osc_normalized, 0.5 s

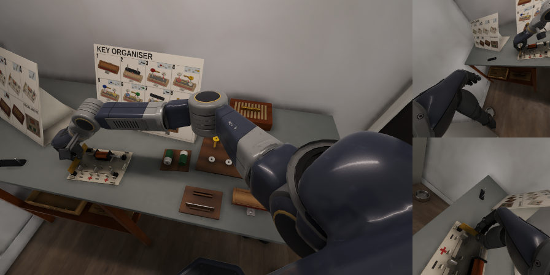R 637 118 46, 10 9 -99, 64 76 13, 0, tips 15 40 124, 24 52 126, 6 53 126, -10 43 56, -22 42 51. L 354 393 324, 0 0 -100, -100 0 0, 96, tips 15 12 123, 21 -106 124, 4 -106 125, -13 -107 122, -28 -104 102. Base. Head -34 50. Camera 98 -41 567, 54 -36 -76, -56 -83 0

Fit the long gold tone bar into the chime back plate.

[0.008, 0.003, -0.025, 0.015, 0.007, -0.071, 1.00, 0.000, 0.000, 0.000, 0.000, 0.000, 0.000, 0.000, 0.000, 0.000, 0.000, 0.000, 0.000, 0.000, 0.000, 0.000, 0.000, 0.000, 0.000, 0.000, 0.000, 0.000, -1.00, 0.000, 0.000, 0.000, 0.000, 0.000, 0.000, 0.000, 0.000, 0.000, 0.000, 0.000, 0.000, 0.000, 0.000, 0.000, 0.000, 0.000, 0.000, 0.000, 0.000]
